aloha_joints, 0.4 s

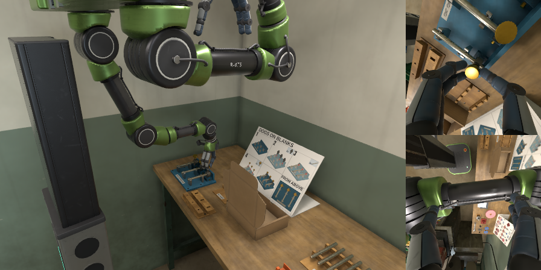R joints 0 78 130 0 112 0, 261 -219 1630, 0 0 -100, 100 0 0, 126, tips 0 -75 146, 12 74 147, -12 74 147. L joints 0 14 74 -10 -64 -157, 568 225 942, -22 -9 -97, 91 34 -24, 22, tips 0 20 145, 12 -20 147, -12 -19 147. Torso joints 835. Base. Camera -189 -737 1642, 55 74 -39, 80 -60 0
[-0.002, 0.249, 1.300, -0.172, -1.122, -2.737, 0.18, 0.000, 0.020, 0.145, 0.012, -0.020, 0.147, -0.012, -0.019, 0.147, -0.006, 1.359, 2.276, -0.005, 1.954, 0.003, 1.00, 0.000, -0.075, 0.146, 0.012, 0.074, 0.147, -0.012, 0.074, 0.147, 0.835, 0.000, 0.000, 0.000]

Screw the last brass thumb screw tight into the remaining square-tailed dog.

[-0.019, 0.276, 1.262, -0.450, -1.452, -1.737, 0.21, 0.000, 0.022, 0.144, 0.012, -0.022, 0.147, -0.012, -0.021, 0.147, -0.005, 1.359, 2.276, -0.005, 1.954, 0.002, 1.00, 0.000, -0.075, 0.146, 0.012, 0.074, 0.147, -0.012, 0.074, 0.147, 0.835, 0.000, 0.000, 0.000]
